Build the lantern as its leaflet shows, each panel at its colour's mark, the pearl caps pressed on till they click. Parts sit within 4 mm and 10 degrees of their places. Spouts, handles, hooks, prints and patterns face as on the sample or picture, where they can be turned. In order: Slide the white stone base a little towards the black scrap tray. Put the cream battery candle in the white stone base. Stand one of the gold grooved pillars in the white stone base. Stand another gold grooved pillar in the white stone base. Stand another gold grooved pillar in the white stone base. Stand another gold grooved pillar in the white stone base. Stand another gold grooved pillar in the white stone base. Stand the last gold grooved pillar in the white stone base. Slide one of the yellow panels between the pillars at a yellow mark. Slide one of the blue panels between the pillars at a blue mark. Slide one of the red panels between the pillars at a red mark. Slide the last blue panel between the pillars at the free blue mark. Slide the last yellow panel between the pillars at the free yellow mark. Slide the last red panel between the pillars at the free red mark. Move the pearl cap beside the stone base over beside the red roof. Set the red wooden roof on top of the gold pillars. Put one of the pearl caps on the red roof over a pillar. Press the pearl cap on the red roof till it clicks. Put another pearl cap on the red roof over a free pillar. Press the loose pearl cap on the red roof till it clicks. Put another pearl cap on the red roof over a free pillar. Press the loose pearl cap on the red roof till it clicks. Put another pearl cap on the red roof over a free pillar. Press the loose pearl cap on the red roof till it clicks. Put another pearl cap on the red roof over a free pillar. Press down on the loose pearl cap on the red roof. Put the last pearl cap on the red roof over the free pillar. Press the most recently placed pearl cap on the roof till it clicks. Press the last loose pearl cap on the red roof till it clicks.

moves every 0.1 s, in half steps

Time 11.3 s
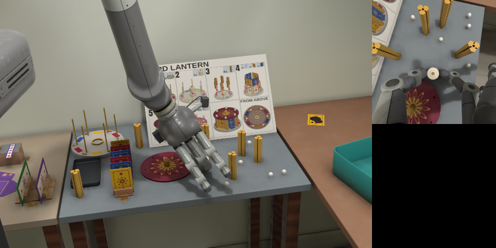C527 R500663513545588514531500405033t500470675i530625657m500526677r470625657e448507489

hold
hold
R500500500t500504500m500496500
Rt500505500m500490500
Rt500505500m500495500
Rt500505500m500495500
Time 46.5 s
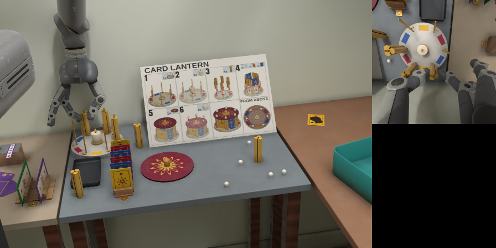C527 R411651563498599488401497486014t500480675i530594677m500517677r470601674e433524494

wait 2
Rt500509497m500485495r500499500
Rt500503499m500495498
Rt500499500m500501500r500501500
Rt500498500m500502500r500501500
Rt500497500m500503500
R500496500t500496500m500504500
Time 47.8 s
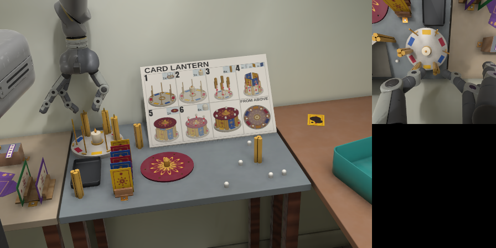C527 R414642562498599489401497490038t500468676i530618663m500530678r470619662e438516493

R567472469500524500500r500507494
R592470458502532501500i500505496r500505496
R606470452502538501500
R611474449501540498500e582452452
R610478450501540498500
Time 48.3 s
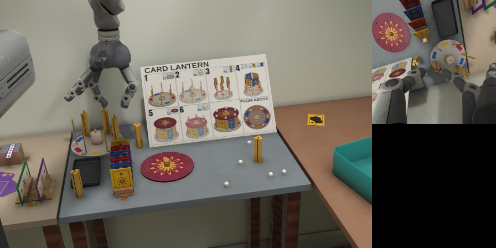C527 R441634550495600492403497523039t500468676i530625657m500530678r470623659e458502483

R612482451500538500500
R613486453500538500500
R613492453501540498500
R615496454500542497500
R615500457500544497500e551498454
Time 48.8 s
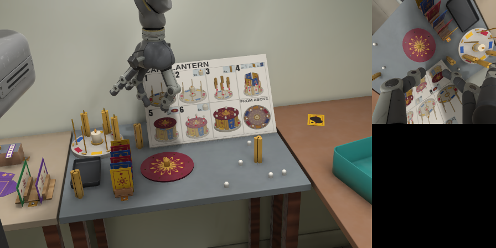C527 R473631537494600495419498559039t500468676i530625657m500530678r470623659e474494470

R616506461501546498500
R618510462503550497500
R617512464501556496500
R616514468501562496500
R617516470501566496500
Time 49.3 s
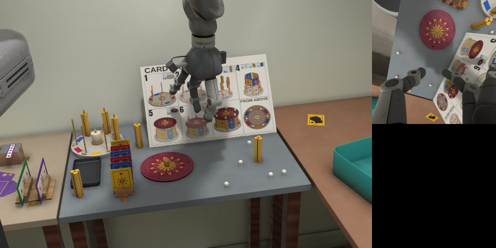C527 R505635528495600500461498592039t500468676i530625657m500530678r470623659e485498460

R617520472500570494500
R615522475500574494500e522546484
R608524480498572496500
R598526479498566496500
R571524488500550494500
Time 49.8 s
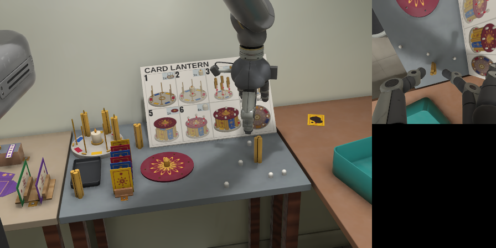C527 R535641521498600500526500597039t500468676i530625657m500530678r470623659e490511456

R545520494498532496500
R520510499500516497500
R506504500
hold
hold
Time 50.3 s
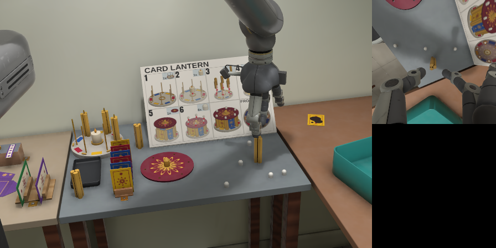C527 R539643521500600500536500593039t500468676i530625657m500530678r470623659e490516457

R497522500t500503500m500496500
R497544500m500495499r500501499
R497552500m500497500r500502498
R500542500t500503500i500499500m500495499r500501499
R498524499t500508498i500496503m500488497r500498501
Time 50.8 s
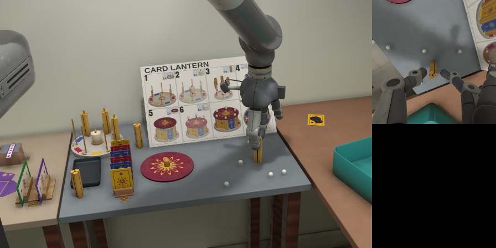C527 R538654521500600500536500593030t500471675i530623658m500525677r470622660e489526458

Rt500501500i500500499m500498500r500502498
Ri500502498m500504502r500505496
Rt500497501m500507502r500503497
Rt500502501m500498501r500504496
Rt500510501m500495500
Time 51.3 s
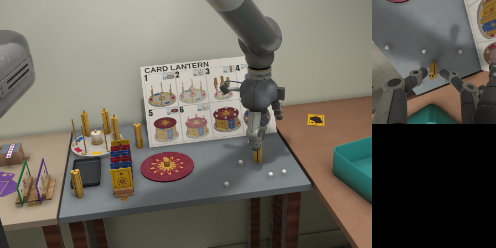C527 R538654521500600500536500593027t500473676i530624657m500523678r470623659e489526458

hold
Rt500505500m500495500
Rt500503500m500495500
Rt500505498i500499502m500492497r500499501
Rt500510496i500496504m500486494r500494505
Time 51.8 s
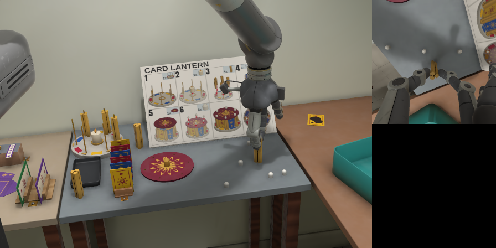C527 R538654521500600500536500593015t500480676i530624657m500519678r470624658e489526458

Rt500514494i500493506m500481491r500493506
R499498502i500493506r500492506
R499486502t500514494i500492506m500481492r500492506
R493472502500496500500t500514495i500492506r500492506
R475466502500486500500i500492506r500492505
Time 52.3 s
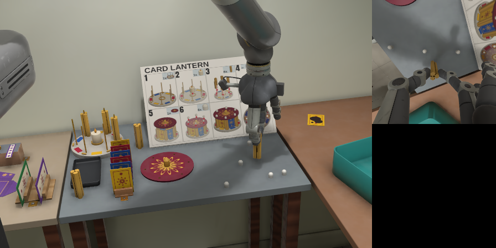C527 R537650521500600500533500594014t500482675i530613666m500518677r470612667e489523458

R449470503500474500500i500492505r500492505
R422470507500462500500i500492505m500480492r500492505
R403468511499452502500i500493504r500492505
R390468513499444502500i500493504r500492504e482430508
R384470511499444502500i500494503r500493503e479436508
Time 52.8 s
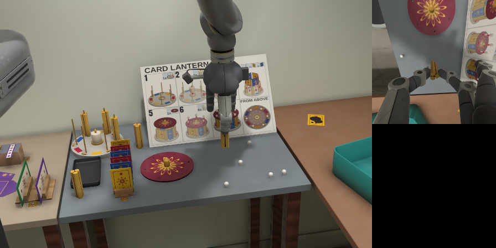C527 R512642523500600500491500600013t500482676i530602673m500518678r470599674e487503459

R384470511500444500500e477442511
R383470512500446500500t500513495i500496502r500496502
R382470514499446502500
R383474512499448502500i500496501
R385476513499448502500
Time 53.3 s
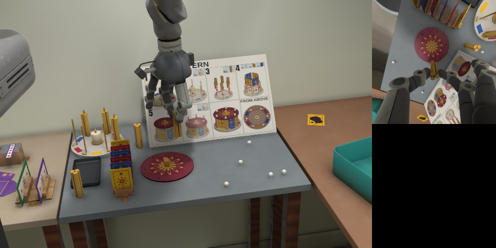C527 R480634527500600501443499582013t500482676i530595676m500518678r470594676e478488464

R385476513499448502500
R383476515499448502500e460474524
R382478516500446500500e459480525
R384480518500446500500
R385480519500444500500
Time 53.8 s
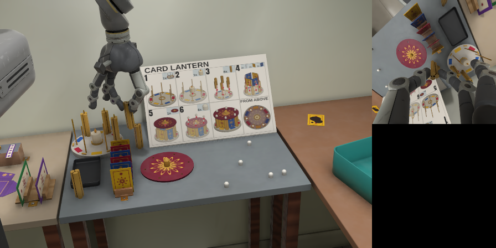C527 R448628531500600501409500542013t500482676i530595676m500518678r470594677e466481471

R382482522499442502500
R384486520499442502500
R392490520500446500500
R406494516500452500500e462508525
R429500515500464500500e474514520
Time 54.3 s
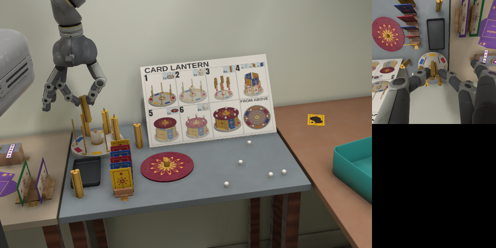C527 R419625536500600500400500493013t500482676i530595676m500518678r470594677e452481479

R455506509500478500500
R479504506502488501500
R494500500
hold
hold
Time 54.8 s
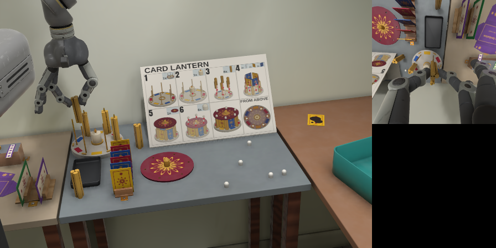C527 R415625537500600500401500485013t500482676i530595676m500518678r470594677e450482481

R504506501499500504500
R506512500499500507500
R506514500
R503514500500500503500
R500514500
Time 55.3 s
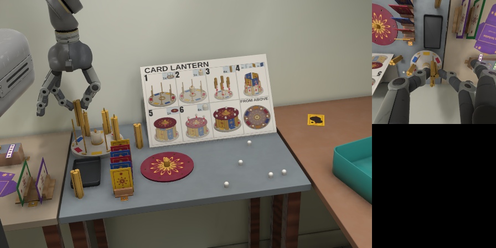C527 R416629537496600500401496485013t500482676i530595676m500518678r470594677e453485481

R500518500
R500532500
R500548500
R500560500
R500564500
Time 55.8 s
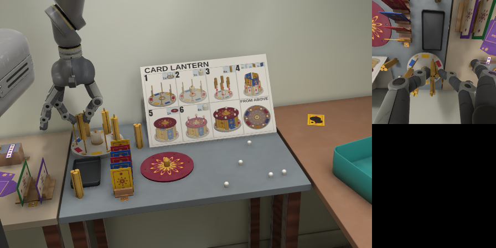C527 R416641537496600499401496485013t500482676i530595676m500518678r470594677e452493484

R501556498
R500542500
R500530500
R500520500
R500510500
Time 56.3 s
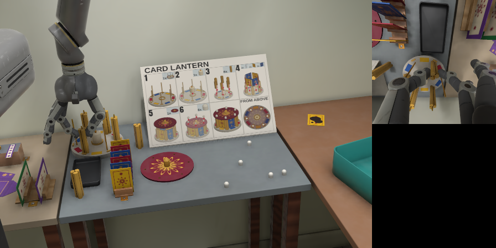C527 R416651537496600500401496485013t500482676i530595676m500518678r470594677e450502487

hold
R500500500
hold
Rt500510496m500485494
Rt500503499m500495498
Rt500499500m500501500
Rt500498500m500502500
Rt500497500m500502500
Rt500496500m500503500
R498496499t500487500i500513493m500510500r500515492
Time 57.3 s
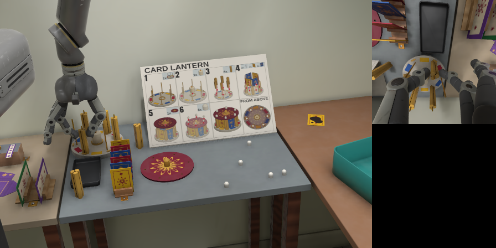C527 R416651537496600500401496485020t500478676i530595676m500522678r470594677e450502487

R500474500t500489500i500520489m500508500r500517491
R501454498500504500500m500506500r500520488
R501454493497518500500i500517489r500516489e509464487
R499468489496536499500i500511492r500513490e506474490
R499478483494560500500i500508493e494472495
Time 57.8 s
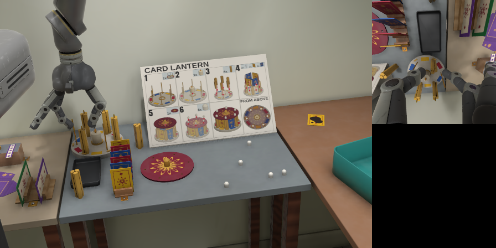C527 R416642536496600499400496499039t500468676i530621660m500530678r470620661e451495485

R498482475493578502500i500503497r500505496e491470495
R501486472493586502500i500505496e495472493
R501490469492590503500i500505496
R502492467492590503500
R501492466493590505500
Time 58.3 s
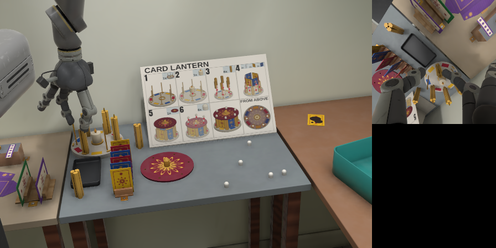C527 R416638528492600497431497572039t500468676i530624657m500530678r470625657e449486483

R500494463495590506500
R500496460496590507500
R501498456498590509500
R501498453498590509500
R501500450499590507500
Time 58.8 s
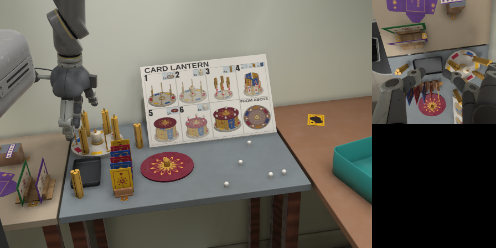C527 R416637516485599504511498599039t500468676i530623658m500530678r470625657e445477481

R501504448502590507500
R499506449502590507500
R501506450505590507500
R501506453506590505500
R500506457505588504500e464504511
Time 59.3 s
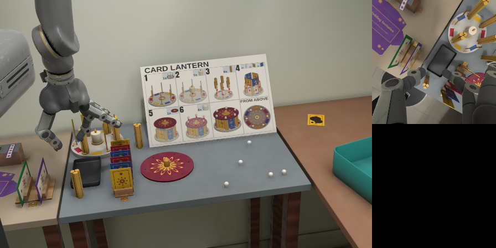C527 R416638503489597520584498555039t500468676i530623658m500530678r470625657e433473483

R499506462506588502500e465510512
R500508463507590501500e468516515
R499508465507590501500e467520516
R499508467508590499500e464522517
R498508469507590498500e457522516
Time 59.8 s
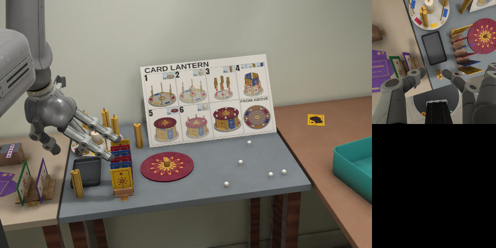C527 R417640493508596528596500472039t500468676i530623658m500530678r470625657e425477486

R498510472507590495500e454522516
R498510475507588495500e451520513
R499512477505582494500e450518512
R500512484504566495500e461516508
R501514490503546497500e475516507
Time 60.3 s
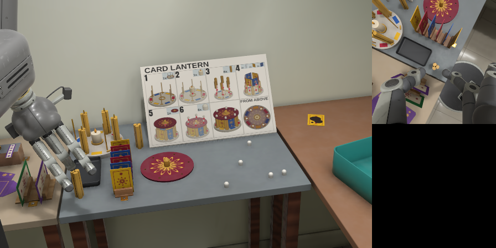C527 R417643486530594517548500413039t500468676i530623658m500530678r470625657e413482490

R501510496500524497500
hold
R500500500500500500500
hold
Ri500502498
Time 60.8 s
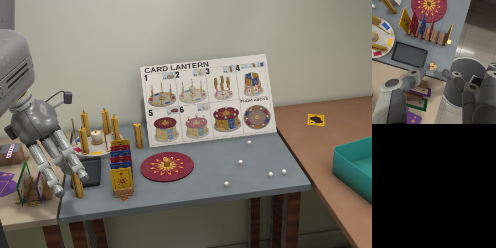C527 R418644486533593514539500408039t500468676i530623658m500530678r470625657e412483490

R502502501t500504500m500496500
R507520504t500503499i500501499m500495499
R513540506t500503500i500502498m500497500
R516546506t500504499i500501499m500495499
R513538506t500509498i500498502m500488497r500496503
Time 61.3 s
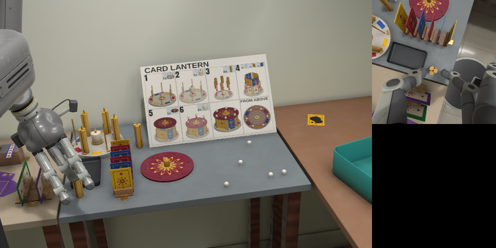C527 R420651487533593514539500408032t500471675i530622659m500526678r470625657e413490493

R509522502t500501500i500502498m500497500r500499500
Rt500498501i500504496m500504501r500501499
Ri500504496
Ri500504496
Rt500504500i500503497m500496500
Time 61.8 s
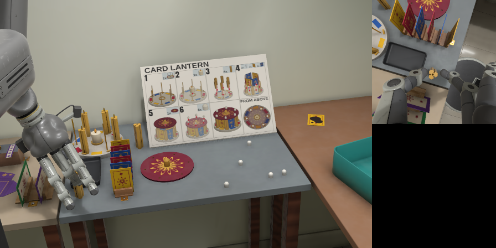C527 R421654487533593514539500408030t500472676i530621660m500526678r470625657e414493493

Rt500508500m500493500
Rt500504499i500503498m500495499r500498501
Rt500502500i500504496m500498500r500500499
Rt500504500m500496500r500501499
Ri500502498m500497501
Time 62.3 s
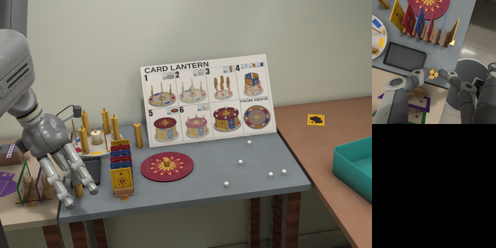C527 R421654487533593514539500408019t500477676i530624658m500520678r470624657e414493493

Rt500504500m500496500
Rt500502499i500500501m500496498r500499501
Rt500507497i500494505m500488495r500494505
Rt500512495i500493506m500481492r500493506
R500498500500498500500i500490508m500481492r500492506
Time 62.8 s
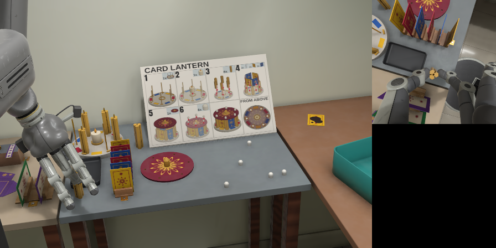C527 R421654487533593514539500408014t500480675i530618663m500517677r470621660e414493493

R500482503t500512495i500493505m500481492r500492506
R502466507500494500500i500495503r500492506
R504456522500478500500i500498501r500492505
R511452542500460500500t500512496r500492505
R517446565500444500500r500492505
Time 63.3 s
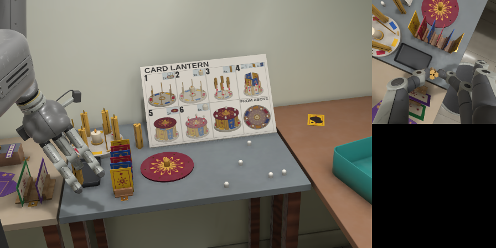C527 R422645492530593520554500416014t500480675i530604673m500517677r470609668e415483490

R520442584500432500500r500492505
R522444594500428500500i500505497r500492504
R522448599500430500500r500491504
R524454600500432500500
R522458602500432503500
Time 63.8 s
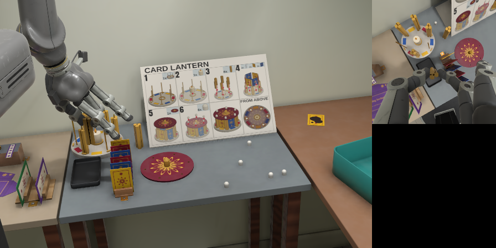C527 R427630518513593534594499467014t500480675i530607671m500517677r470597675e425468482

R523466595500436503500
R521476582502442501500
R514492560500456500500
R508502539500472500500
R503504518502488501500
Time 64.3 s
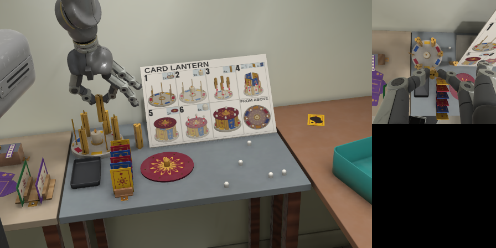C527 R431625538496594535599499514014t500480675i530608670m500517677r470595675e439468478

hold
hold
hold
hold
hold
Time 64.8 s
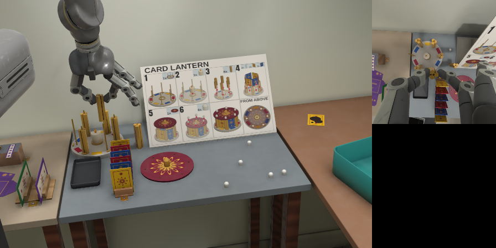C527 R432626538495593535599500515014t500480675i530608670m500517677r470595675e441469478

R497506503501500498500
R496512505501502496500
R497514503
R497514500
R498516499
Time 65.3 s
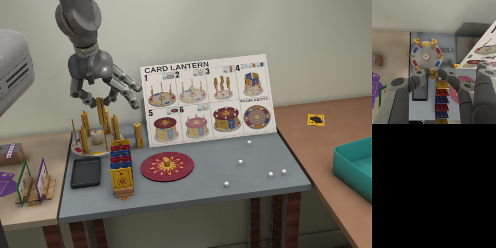C527 R431629539497593536599498514014t500480675i530608670m500517677r470595675e438471480

R500520500
R500532500
R500548500
R500560500
R500564500
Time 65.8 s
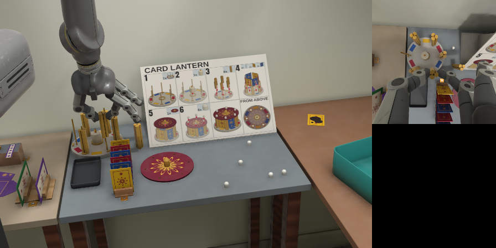C527 R431641539497593536599498514014t500480675i530608670m500517677r470595675e440481485

R498554499
R500540500
R500528500
R500522500
hold
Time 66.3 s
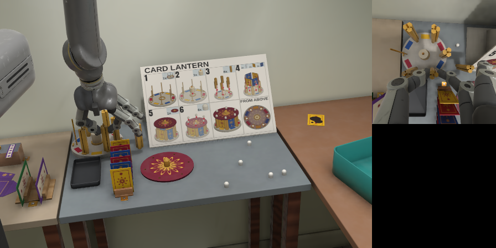C527 R431651539497593536599498514014t500480675i530608670m500517677r470595675e441491488

hold
R500500500
hold
Rt500509497m500485495r500499501
Rt500503499m500495498
Rt500499500m500501500r500500499
Rt500498500m500502500r500500499
Rt500497500m500503500
Rt500496500m500504500r500501500
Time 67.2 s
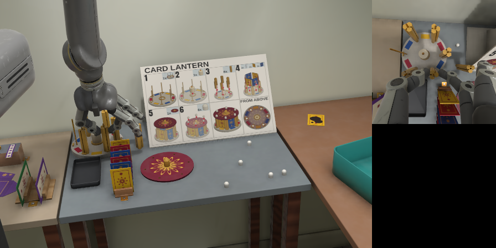C527 R431651539497593536599498514019t500478676i530608670m500520678r470595675e441491488

R500496500t500489500i500508494m500510500r500511495
R500476500t500491500i500511492r500520490
R500456500498502499500t500493500i500508494r500523486
R507452504492510501500r500517488
R516458512483522504500i500505496r500510492
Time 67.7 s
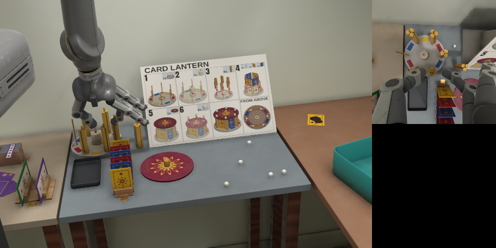C527 R431643539498594534599498511038t500468676i530615665m500530678r470618662e438484487

R540472521475536507500r500506495
R560482529470548511500i500505496
R576498529468550515500i500505495r500502498
R583510527470546516500i500505495
R568520520478536513500
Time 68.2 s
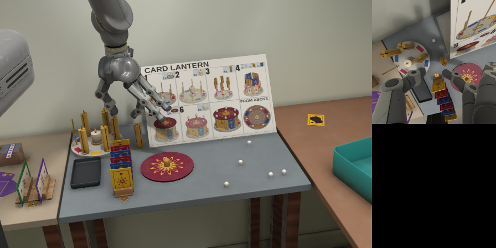C527 R448640545496600509595507469039t500468676i530619662m500530678r470624657e432488490

R543522511488524508500i500503497
R519516503495512503500
R506506500499504502500i500503497
Ri500507494
hold
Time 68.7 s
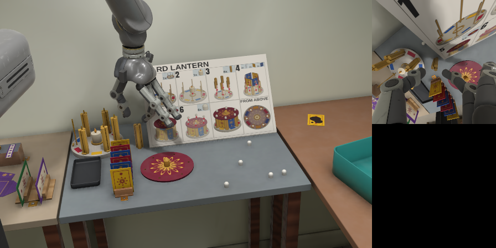C527 R454643547492600503590509458039t500468676i530618663m500530678r470624657e434495491

R500502500t500504500m500497500
R500522500t500503499i500502498m500496499r500499501
R500542500t500502500i500501499m500498500r500501500
R500550500t500503499i500499500m500495499r500499501
R502540501t500508498i500496504m500488497r500494505
